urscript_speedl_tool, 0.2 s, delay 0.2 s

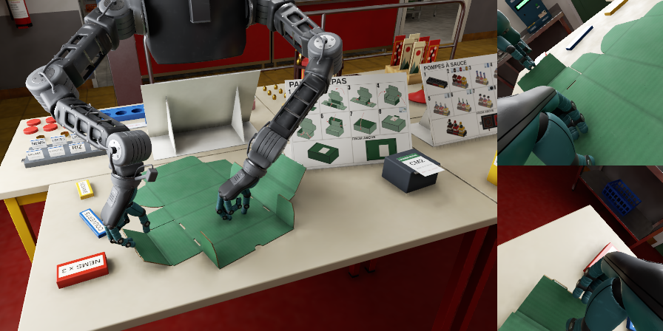R -282 601 695, 29 94 20, -75 35 -55, 29, tips 15 25 124, 23 69 126, 6 69 125, -10 41 66. L -57 658 846, 3 100 0, 93 -3 36, 30, tips 15 -21 124, 24 -67 124, 6 -67 124, -10 -41 61. Base. Camera 1474, -1 51 86, 100 3 0

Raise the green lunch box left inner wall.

speedl(in_tool([0.002, 0.055, 0.024, -0.10, -0.01, 0.02]), a=5) # right
rq_move(183) # right
set_thumb([0.000, 0.000, 0.000]) # right
set_index([0.000, 0.000, 0.000]) # right
set_middle([0.000, 0.000, 0.000]) # right
set_ring([0.000, 0.000, 0.000]) # right
speedl(in_tool([0.000, 0.000, 0.000, 0.00, 0.00, 0.00]), a=5) # left
rq_move(209) # left
set_thumb([0.000, 0.000, 0.000]) # left
set_index([0.000, 0.000, 0.000]) # left
set_middle([0.000, 0.000, 0.000]) # left
set_ring([0.000, -0.001, -0.009]) # left
set_base([0.000, 0.000, 0.00])
